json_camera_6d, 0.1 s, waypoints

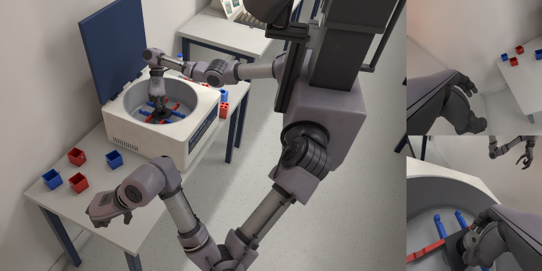R -195 -143 1552, -4 70 71, 9 71 -70, 47, tips 15 16 124, 23 78 125, 5 77 125, -11 40 66, -27 38 59. L -237 218 874, -3 70 71, 98 16 -11, 55, tips 15 -12 124, 24 -82 125, 5 -82 125, -11 -40 66, -27 -37 59. Base. Camera 1183, 4 -70 -71
{"right": {"position": [-0.195, -0.143, 1.552], "rotation": [0.995, -0.038, 0.094, 0.093, 0.713, -0.695], "gripper": 0.047, "thumb": [0.015, 0.016, 0.124], "index": [0.023, 0.078, 0.125], "middle": [0.005, 0.077, 0.125], "ring": [-0.011, 0.040, 0.066], "little": [-0.027, 0.038, 0.059]}, "left": {"position": [-0.237, 0.218, 0.874], "rotation": [0.188, -0.693, 0.696, 0.981, 0.158, -0.109], "gripper": 0.055, "thumb": [0.015, -0.012, 0.124], "index": [0.024, -0.082, 0.125], "middle": [0.005, -0.082, 0.125], "ring": [-0.011, -0.040, 0.066], "little": [-0.027, -0.037, 0.059]}, "base": [0.000, 0.000, 0.000]}

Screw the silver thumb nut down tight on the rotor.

{"right": {"position": [-0.195, -0.143, 1.552], "rotation": [0.997, -0.029, 0.078, 0.075, 0.713, -0.697], "gripper": 0.040, "thumb": [0.015, 0.021, 0.124], "index": [0.023, 0.073, 0.125], "middle": [0.005, 0.072, 0.125], "ring": [-0.012, 0.041, 0.065], "little": [-0.027, 0.038, 0.059]}, "left": {"position": [-0.237, 0.218, 0.875], "rotation": [0.197, -0.694, 0.693, 0.980, 0.166, -0.113], "gripper": 0.055, "thumb": [0.014, -0.012, 0.124], "index": [0.024, -0.082, 0.125], "middle": [0.005, -0.082, 0.125], "ring": [-0.011, -0.040, 0.066], "little": [-0.027, -0.037, 0.059]}, "base": [0.000, 0.000, 0.000]}
